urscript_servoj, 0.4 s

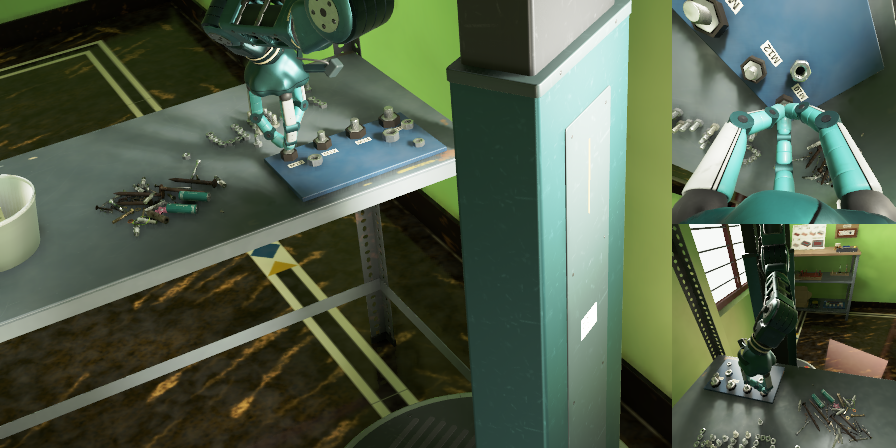R joints 10 6 74 -41 -80 -87, 392 -128 745, 1 -1 -100, 10 100 -1, 0, tips 0 -6 153, 7 4 153, -7 4 152. Torso joints 753. Base. Camera -648 1034 1566, 54 -65 -54, -81 -57 -12
servoj([0.1764, 0.1102, 1.2946, -0.7146, -1.3887, -1.5179])
rq_move(255)
set_thumb([0.000, -0.006, 0.153])
set_index([0.007, 0.004, 0.153])
set_middle([-0.007, 0.004, 0.152])
set_torso([0.753])
set_base([0.000, 0.000, 0.0000])

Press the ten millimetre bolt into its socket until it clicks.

servoj([0.1774, 0.0942, 1.3470, -0.7038, -1.4181, -1.5462])
rq_move(254)
set_thumb([0.000, -0.007, 0.153])
set_index([0.008, 0.004, 0.153])
set_middle([-0.008, 0.004, 0.153])
set_base([0.000, 0.000, -0.0002])
